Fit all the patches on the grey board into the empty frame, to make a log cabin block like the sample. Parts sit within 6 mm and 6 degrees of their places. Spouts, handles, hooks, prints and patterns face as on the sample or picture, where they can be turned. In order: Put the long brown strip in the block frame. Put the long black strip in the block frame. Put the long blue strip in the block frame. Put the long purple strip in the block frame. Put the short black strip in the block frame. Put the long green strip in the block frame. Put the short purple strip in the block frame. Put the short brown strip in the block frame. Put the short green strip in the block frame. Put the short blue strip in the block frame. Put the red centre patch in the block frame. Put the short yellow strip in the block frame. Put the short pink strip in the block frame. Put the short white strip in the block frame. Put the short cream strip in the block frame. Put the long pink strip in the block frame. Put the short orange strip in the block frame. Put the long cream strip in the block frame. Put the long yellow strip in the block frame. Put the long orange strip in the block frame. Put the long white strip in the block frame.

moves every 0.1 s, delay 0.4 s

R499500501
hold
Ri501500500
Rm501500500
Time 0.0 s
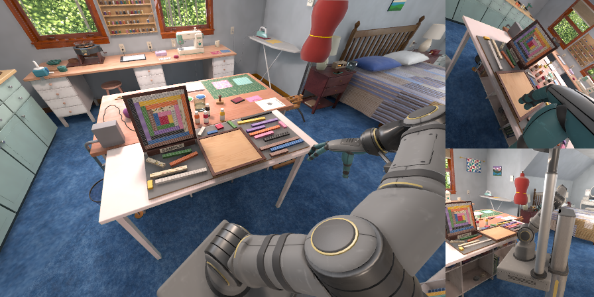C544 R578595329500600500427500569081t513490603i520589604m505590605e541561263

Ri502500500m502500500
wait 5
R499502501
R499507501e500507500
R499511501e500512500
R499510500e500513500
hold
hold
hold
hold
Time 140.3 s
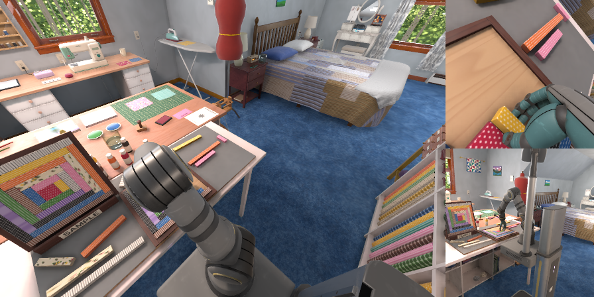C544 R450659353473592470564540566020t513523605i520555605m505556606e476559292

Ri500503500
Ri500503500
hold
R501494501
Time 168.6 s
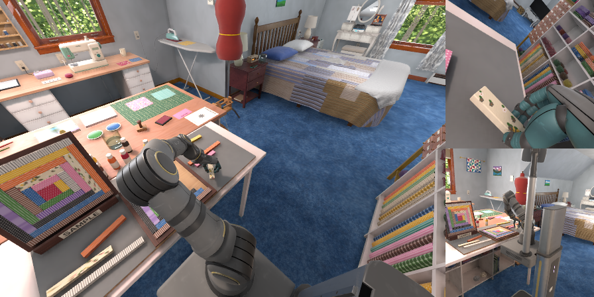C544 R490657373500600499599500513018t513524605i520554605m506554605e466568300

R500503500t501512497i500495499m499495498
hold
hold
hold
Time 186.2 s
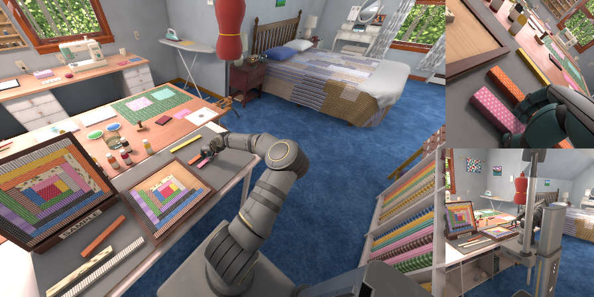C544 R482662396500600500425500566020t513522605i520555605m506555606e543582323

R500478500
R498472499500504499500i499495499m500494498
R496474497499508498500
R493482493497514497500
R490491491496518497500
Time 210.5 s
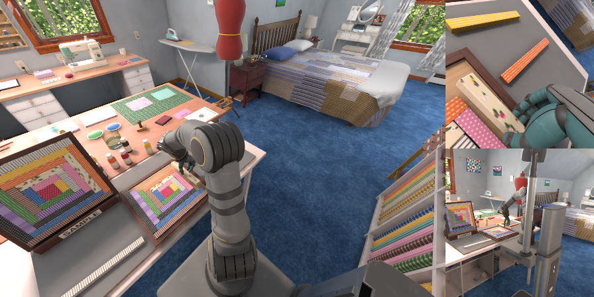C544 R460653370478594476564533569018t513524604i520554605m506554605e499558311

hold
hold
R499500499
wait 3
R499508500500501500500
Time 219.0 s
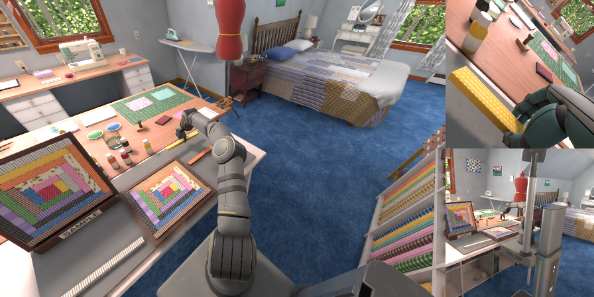C544 R445651419505600496432506573018t513524604i520554605m505555605e507591340

R473501441494498494500e490479486
R473503442494498494500
R475504445493498494500
R477505451493498494500
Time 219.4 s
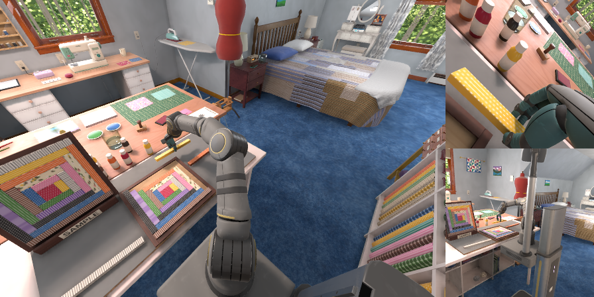C544 R436650398512599488431517570018t513523604i520554606m505554605e505579334

R482507462494498495500
R487508473496498496500
R493507485
hold
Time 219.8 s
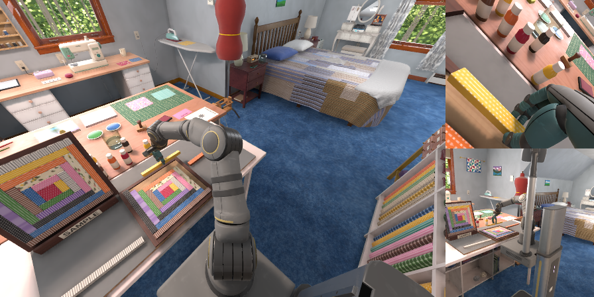C544 R427651378520596481431528567018t513523604i520554606m505554605e500574330

hold
hold
R502507501500502500500
R504514501501503500500
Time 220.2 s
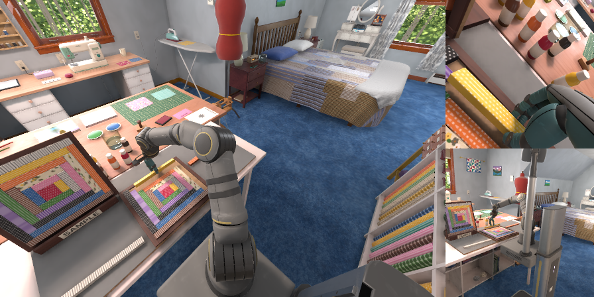C544 R424654370524595478431532564018t513523604i520554606m505554605e497573329

R505515499
R504510496501501500500
R500504493
R498502492
R497501494
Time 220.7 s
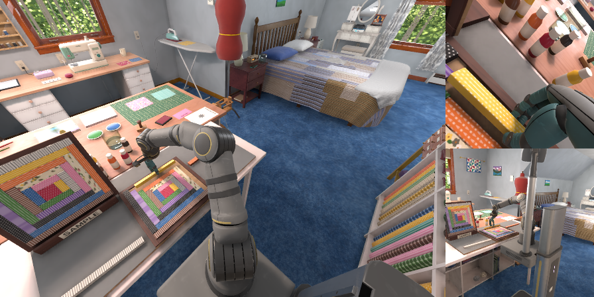C544 R425657370524595478432532566018t513523604i520554606m505554605e496574329

R499500497
hold
hold
Rt501505499i500497499m500498499
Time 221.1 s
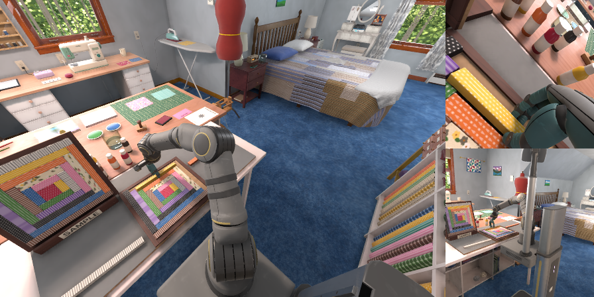C544 R425659368523595479433532567018t513523604i520554606m505554605e496573328

Rt500499500i500499500m500499500
Ri500501500m500501500
Rt500499500i500502500m500502500
Rt500498500i500502500m500503500
Rt500497500i500503500m500503500
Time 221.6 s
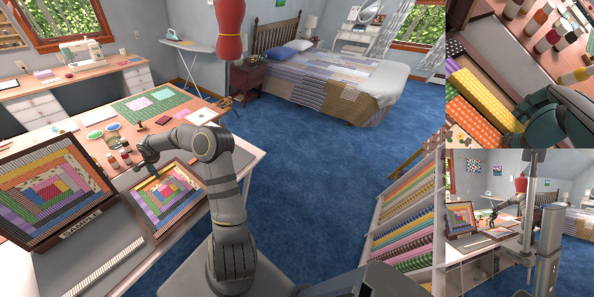C544 R425659368523595479433532567019t512523604i520554606m505555605e496573328

Rt500497500i500503500
Ri500504500
Rm500501500
Ri500501499
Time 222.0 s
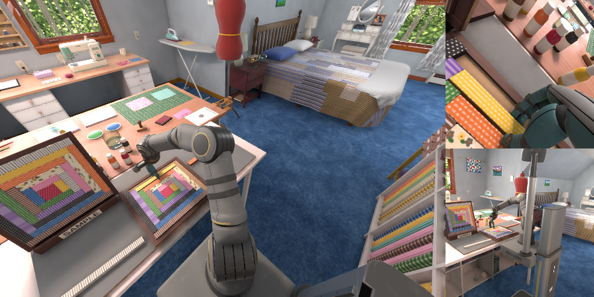C544 R425659367523595479433532567024t512521604i520557606m505558605e496573328

R500494500t501500500
R500484500e506496498
R504479503501500501500
R509482507502500502500
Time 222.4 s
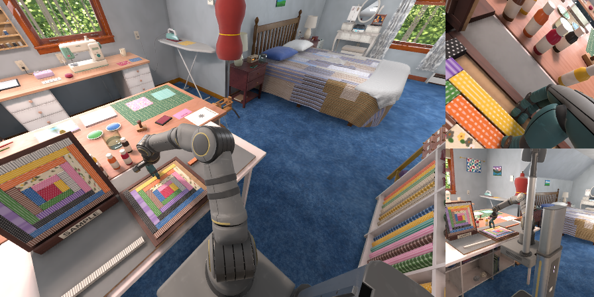C544 R425659368523595479433532567028t512519604i520560606m505559605e496573328

R518488514503500503500
R527492521503499504500
R536494528504499505500
R542494533504499505500
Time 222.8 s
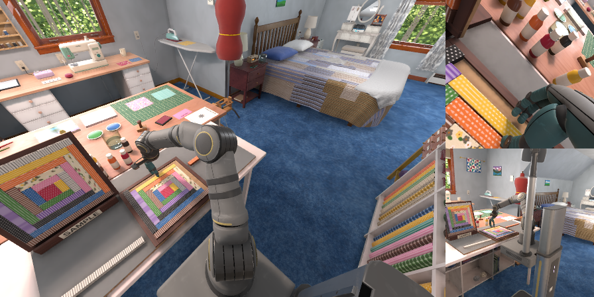C544 R426653368522595480432530567028t513519604i520560605m505559605e498571327

R545495536505499505500
R547497537505499505500e535507503
R547498537505499505500
R547500537504499505500
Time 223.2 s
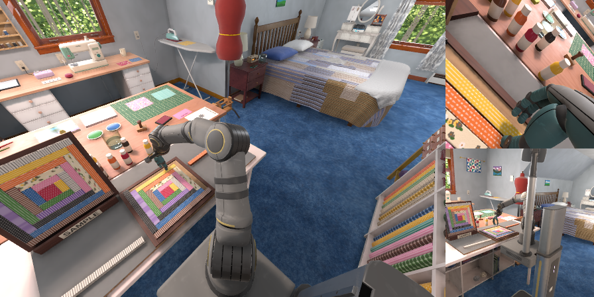C544 R437651378517597485430523568028t513519604i520560605m505559605e507569326

R546501536504499505500
R546504536504499505500
R545504535505499505500
R542505533505499505500
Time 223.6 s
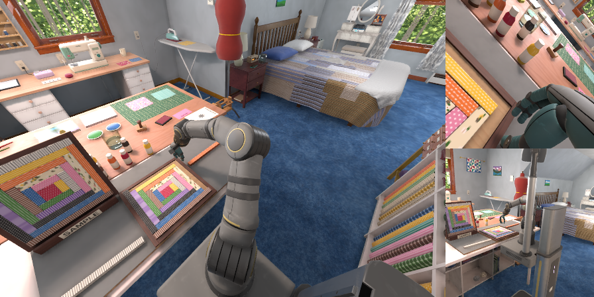C544 R454650391511599491428514568028t513519604i520560605m505559605e520572327

R535508527505499505500
R526513520504499504500
R516514513e513519505
R507510506501500501500
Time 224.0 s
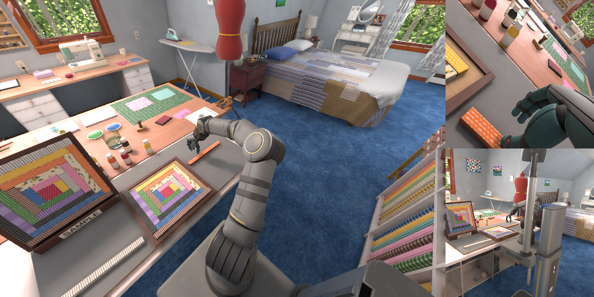C544 R470651404504600496426506567028t513519604i520560605m505559605e531579328

R502504502
hold
hold
R499505500
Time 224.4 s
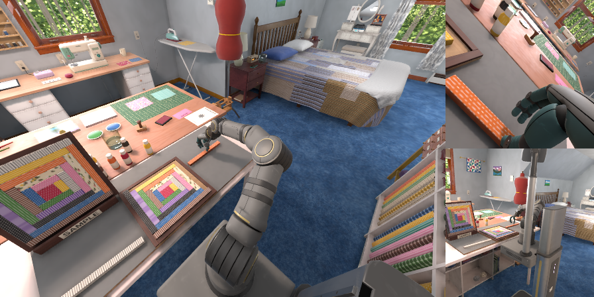C544 R477656410500600500426501567028t513519604i520560605m505559605e536586330

R499510500500499500500
R499514500
R499513500
R499511500
R499508500
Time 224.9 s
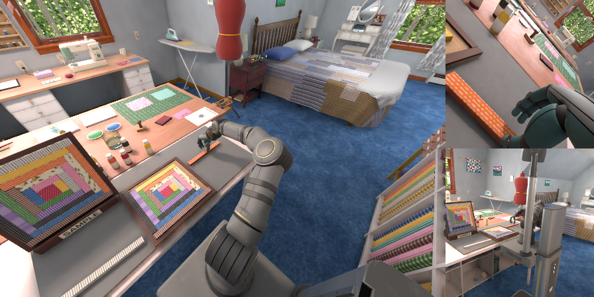C544 R478657410500600500426500567028t513519604i520560605m505559605e536587330

hold
hold
hold
R500500500t500503500i500499500m500497500
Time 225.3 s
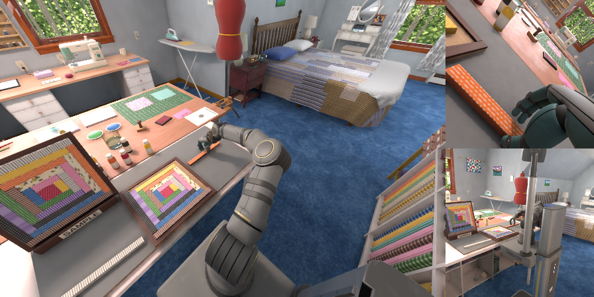C544 R477661410500600500425500566028t513519604i520560605m505559605e536589331

R500501500t500505500i500496500m500495500
Rm500495500
Rt500504500i500496500m500495500
Rt500499500i500496500m500499500
R500498500
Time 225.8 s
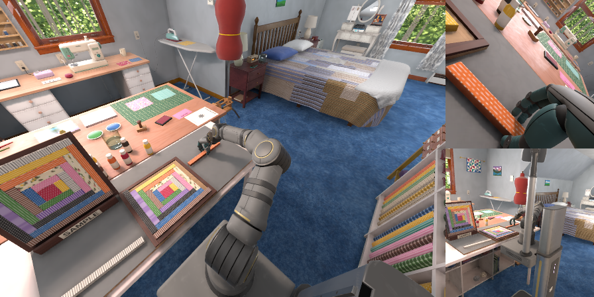C544 R477662410500600500425500566026t513520604i520559605m505558605e536589332

R500489500t500504499i500501500m500498499
R499478500500501500500t501510498i499500500m500496499
R498472497500505500500t501513497i499498499m500494498
R496474494500509500500t500510498i499496499
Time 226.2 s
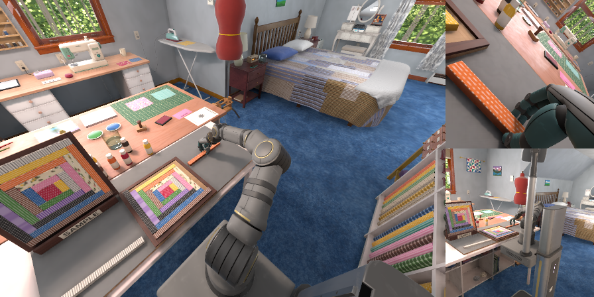C544 R477662410500600500425500566020t513522605i520555605m505555606e536589332

R495482489499515499500i500495498m500493497
R493490485499519499500i500495499
R491496481499522499500t500510497
R490497479499523499500m499494498
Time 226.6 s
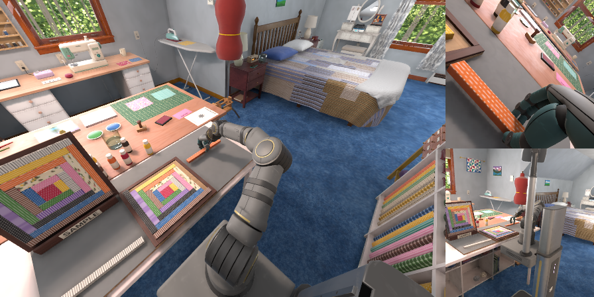C544 R477655410500600500427500569018t513525604i520556605m506555606e535583329

R490497478499523500500
R490497478499523500500
R490498478499523500500
R490497478499523499500
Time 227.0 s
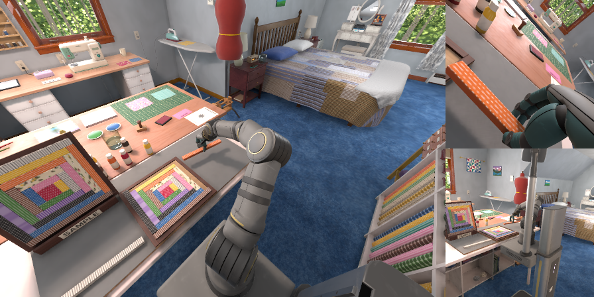C544 R475652404501600499446502584018t513524604i520555605m506554605e525569322

R490498478498523499500e470487480
R490498478498523500500
R490499478499523500500
R490500478499522500500
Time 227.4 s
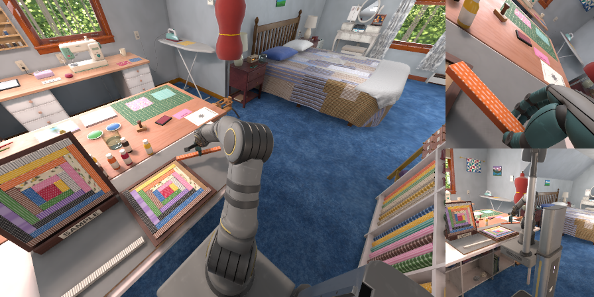C544 R471651396501600497472503596018t513524604i520555605m505554605e509559314

R490501478499523500500
R491501478498523500500
R490501478498523500500
R490502478498523500500
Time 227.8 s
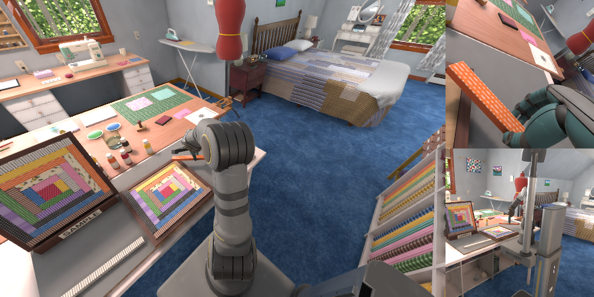C544 R468650388500600496500504600018t513524604i520555605m505554605e501556308

R490502478499522500500
R490503478499522500500
R491503479499522501500
R492503481499522501500
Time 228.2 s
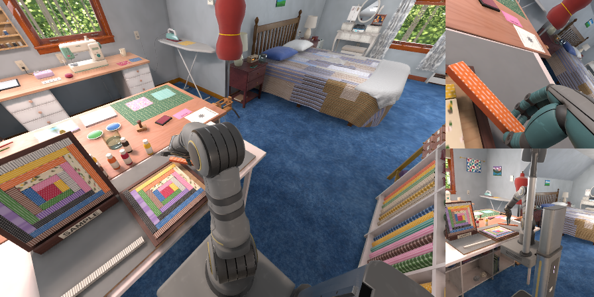C544 R464650379498600494529506596018t513524604i520555605m505554605e497555305

R494502485499519501500
R495502490499515500500
R498501495499509500500
hold
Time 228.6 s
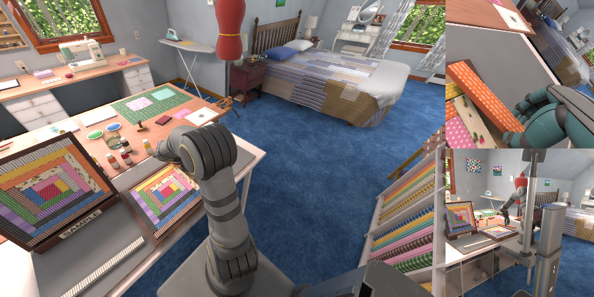C544 R461652371496600494554508584018t513524604i520555605m505554605e494556305

hold
hold
hold
hold
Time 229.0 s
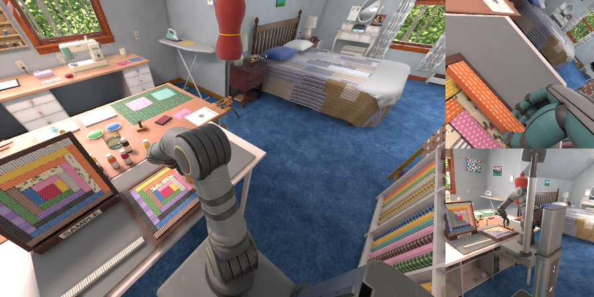C544 R459652368494600494568509573018t513524604i520555605m505554605e492557306

R504502505500499501500
R509505510499497502500
R512507513
R511507512
R507508508
R503509504
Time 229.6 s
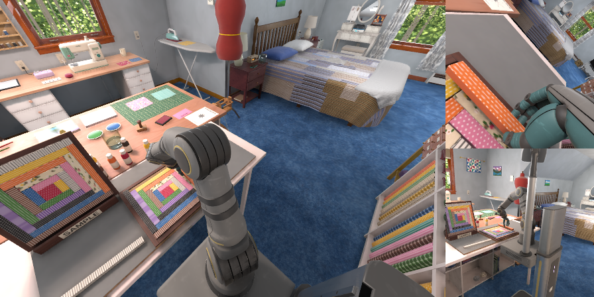C544 R460653368494600494567509573018t513524604i520555605m505554605e493557306

R500509500
R499507499
R498504498e501501503
R498501497
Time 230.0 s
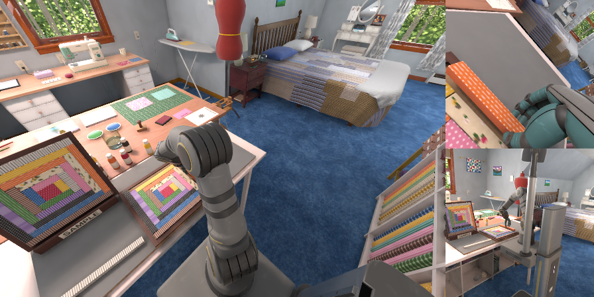C544 R463656372493599493566511575018t513524604i520555605m505554605e493558309

R500501496
R502501495
hold
R502502498
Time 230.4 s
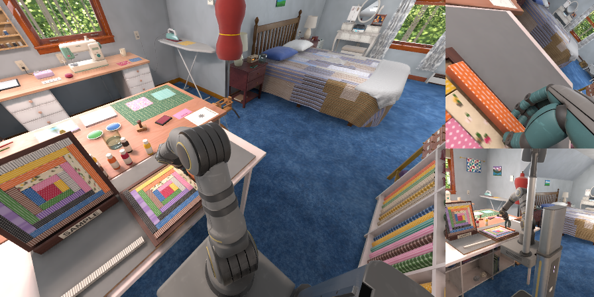C544 R463658372492599493566510575018t513525604i520555605m505554605e493559310

R502503501495500504500
R503504503491500508500
R503504504491500508500
R502503503494500505500
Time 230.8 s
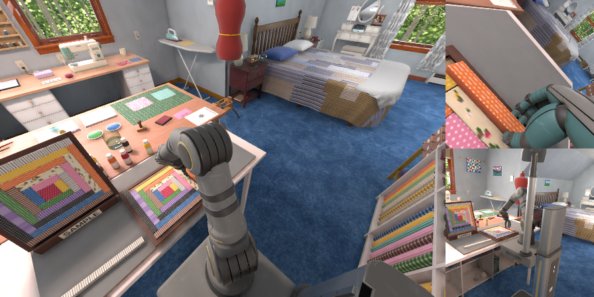C544 R463658370492599493566511575018t513524604i520555605m505554605e493558309

hold
hold
hold
R500500501
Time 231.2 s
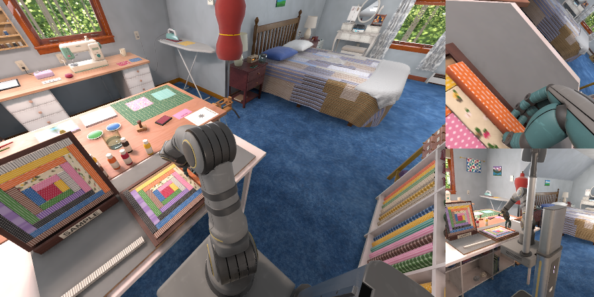C544 R464658371485598484564522573018t513523604i520554605m505554605e496558310

hold
hold
R500500500
Rt500509498m500496499
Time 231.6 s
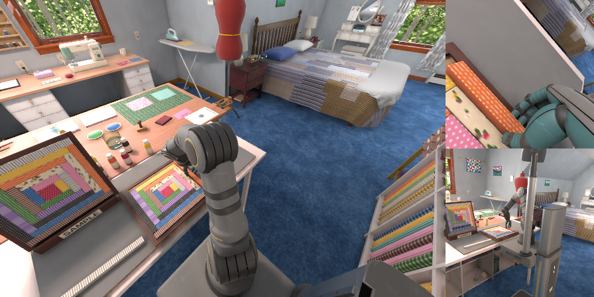C544 R464658371484597483564524573018t513523604i520554605m505554605e496558311

Rt500504499i500499499m500498499
Rt500499500i500501500m500501500
Ri500501500
Rt500498500i500502500m500502500
Rt500498500i500503500m500502500
Rt500497500i500504500m500503500
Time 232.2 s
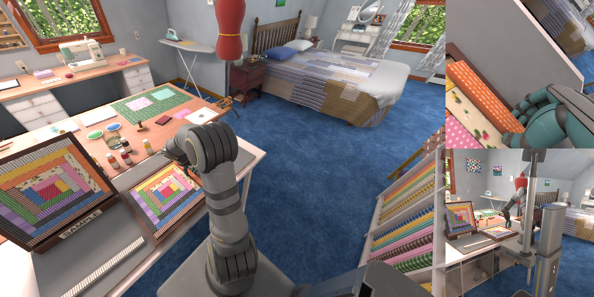C544 R464658371484597483564524573019t513523604i520555605m505555605e496558311

Rt500498500m500503500
Rt500499500i500503501m500503500
R500492501i500503501m500503500
R500483500
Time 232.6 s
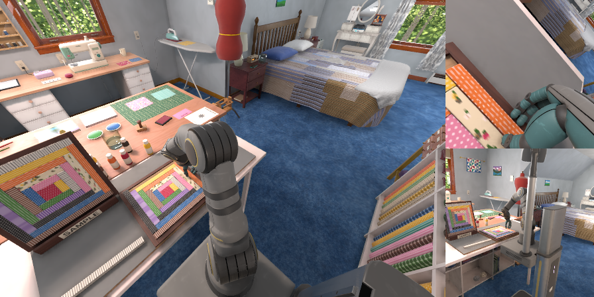C544 R464658371484597483564524573025t513520604i520557605m505557605e496558311

R497480495500497500500i500501500
R493485488501492499500
R486491477502486499500i500499500
R478494467503481498500
R472496457503478498500
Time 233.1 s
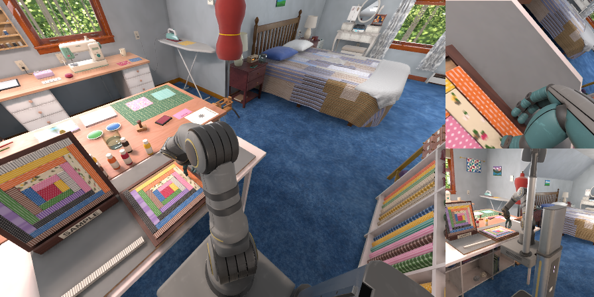C544 R464655371484597483564524573028t513519604i520560605m505560605e497557308

R469496451503477498500
R467496448503477499500
R467497447503477499500
R467498448503477499500
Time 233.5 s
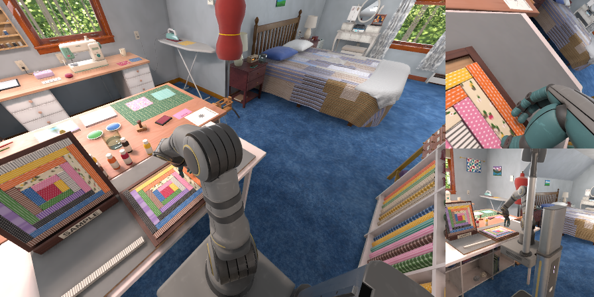C544 R458651362489598483550520584028t512519604i520559605m505560605e497553300

R467498448503477499500
R467498448503477499500
R467499447503477500500
R468501447503477500500
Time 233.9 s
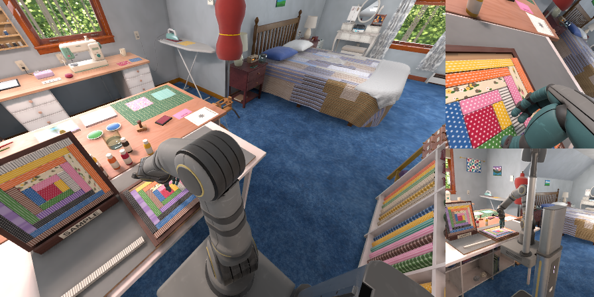C544 R447650343495599485524515596028t512519604i520559605m505560605e497551290

R467501448503478500500
R467502448503478500500
R467502448503477501500
R467503447503477502500
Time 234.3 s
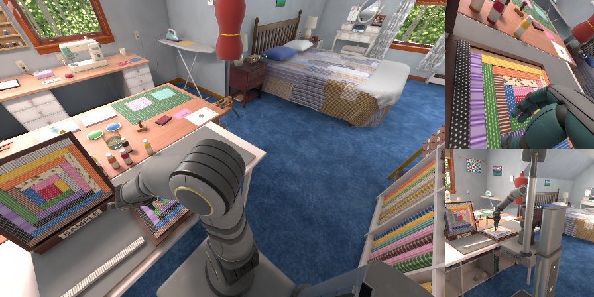C544 R435650324500599489495511599028t512519604i520559605m505560605e497550285

R468503447503477502500e481506510
R470504450502477502500
R472504455502477502500
R478508464502480502500
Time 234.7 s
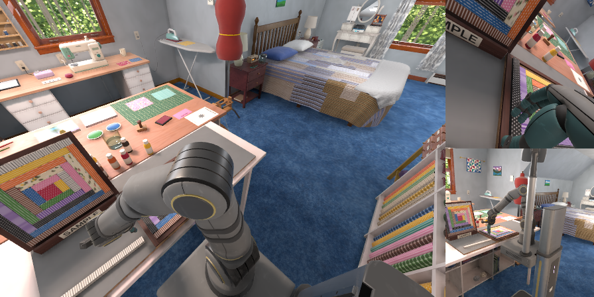C544 R423650304502600494467506594028t512519604i520559605m505560605e492551285

R484513474502484502500
R491512486501490501500
R496507494
hold
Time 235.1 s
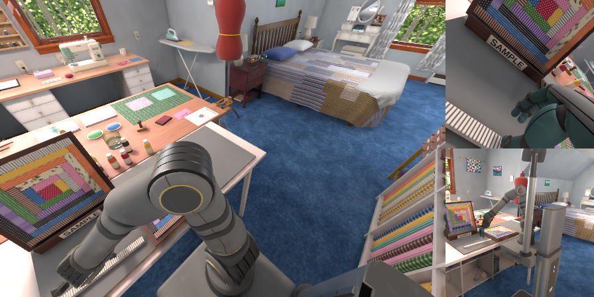C544 R412652286501600499441502581028t513519604i520559605m505560605e484554289

hold
hold
hold
hold
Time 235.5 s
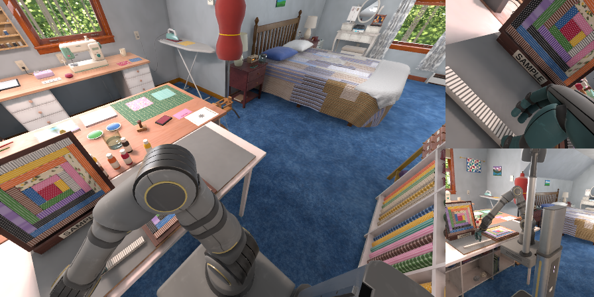C544 R409656281500600500432500573028t512519604i520559605m505560605e480556290

R501499502
R501499503
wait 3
R500505501
R500511500
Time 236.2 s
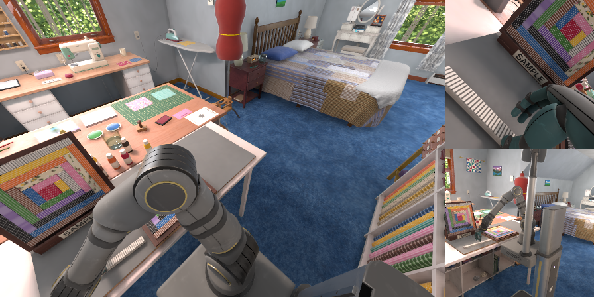C544 R409656281500600500432500573028t512519604i520559605m505560605e481556290

R500515500
R499514501
R500510501
R500507501
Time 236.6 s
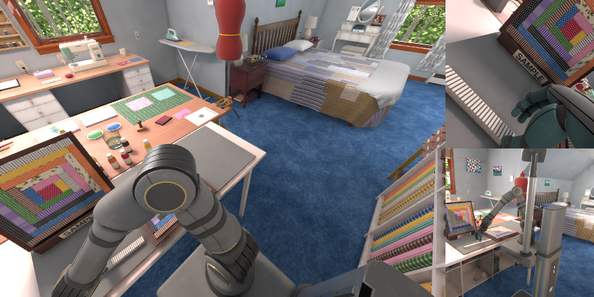C544 R409657281500600500432500573028t512519604i520559605m505560605e479556290

hold
hold
R500500501
hold
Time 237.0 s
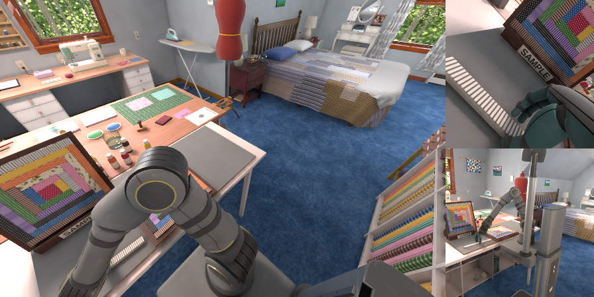C544 R409662281500600500432500573028t512519604i520559605m505560605e476558291

hold
Rt500505500i500495500m500495500
R500500501
Ri500494500m500495500
Rt500504500m500496500
R501500501t500503499i500498499m500499499
R501499501t501507498i499497499m500498499
